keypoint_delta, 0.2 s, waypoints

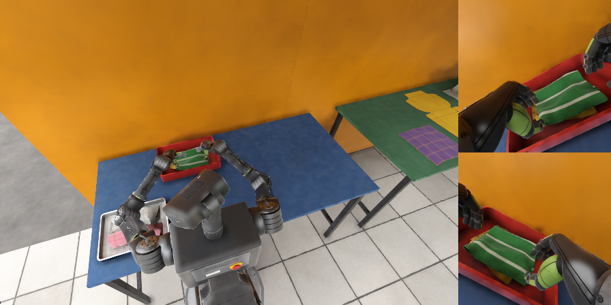R -168 988 879, -29 95 7, -31 -16 94, 36, tips 15 21 125, 21 72 126, 4 72 125, -13 73 122, -28 75 109. L -327 988 822, 14 96 23, 30 18 -94, 36, tips 15 -21 124, 21 -72 125, 4 -72 126, -12 -72 121, -28 -75 109. Base. Camera 1909, -1 74 67, 100 2 0

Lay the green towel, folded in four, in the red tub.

R504479496502501502500497510t500500500i500501500m500500500r500500501l500500500 L497479493499501506500498506t500500500i500499500m500500500r499500501l500500500 B500500500
